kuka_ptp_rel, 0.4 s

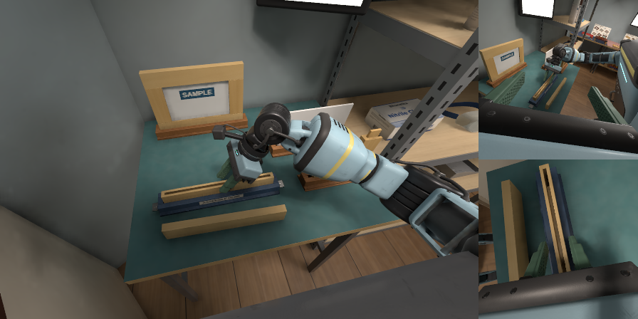R joints 79 29 -57 100 -103 78 -32, 497 -39 67, 0 54 -84, 100 0 0, 36. L joints 8 71 54 127 -38 66 -36, 347 302 393, 33 -91 -25, -94 -34 -1, 110. Torso joints 410. Base. Head -12 49. Camera 188 -16 512, 64 -13 -76, -21 -98 0

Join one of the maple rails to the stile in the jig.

R: PTP_REL {A1 1.07, A2 7.58, A3 4.82, A4 11.36, A5 -1.20, A6 2.09, A7 17.03}
R: GRIP(74.2)
